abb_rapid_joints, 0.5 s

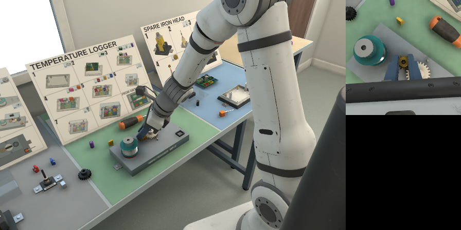R joints -13 20 129 76 26 61, 506 199 63, 27 50 -82, 89 -46 1, 17. Torso joints 412. Camera -158 328 644, 75 -28 -60, -36 -93 -1
MoveAbsJ [-12.7,20.1,129.0,76.1,26.3,60.7], vmax, fine, tool0;
g_MoveTo 16.7;
Set_torso [412.2];

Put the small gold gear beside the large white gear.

MoveAbsJ [-12.7,21.2,129.2,78.8,26.0,57.7], vmax, fine, tool0;
g_MoveTo 0.0;
